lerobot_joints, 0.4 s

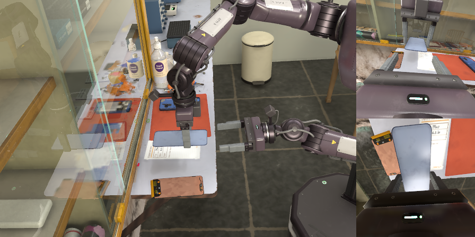R joints 112 36 -123 63 -80 25 159, 600 -334 867, 0 0 -100, -70 -71 0, 77. L joints 45 4 -87 86 30 -27 42, 524 -262 854, 73 -68 -7, -68 -73 3, 92. Torso joints 593. Camera 1150 344 1555, -50 -65 -58, -75 66 -9
{"right_j1.pos": 112.2, "right_j2.pos": 35.5, "right_j3.pos": -122.9, "right_j4.pos": 62.9, "right_j5.pos": -80.4, "right_j6.pos": 24.7, "right_j7.pos": 158.8, "right_grip.pos": 70, "left_j1.pos": 45.0, "left_j2.pos": 3.5, "left_j3.pos": -87.5, "left_j4.pos": 85.5, "left_j5.pos": 29.8, "left_j6.pos": -27.4, "left_j7.pos": 41.9, "left_grip.pos": 84, "t1.pos": 593.4}

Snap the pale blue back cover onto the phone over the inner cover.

{"right_j1.pos": 112.7, "right_j2.pos": 35.5, "right_j3.pos": -122.9, "right_j4.pos": 63.1, "right_j5.pos": -81.4, "right_j6.pos": 25.1, "right_j7.pos": 158.2, "right_grip.pos": 66, "left_j1.pos": 45.5, "left_j2.pos": 1.7, "left_j3.pos": -88.2, "left_j4.pos": 81.6, "left_j5.pos": 31.5, "left_j6.pos": -21.9, "left_j7.pos": 41.5, "left_grip.pos": 84, "t1.pos": 593.4}
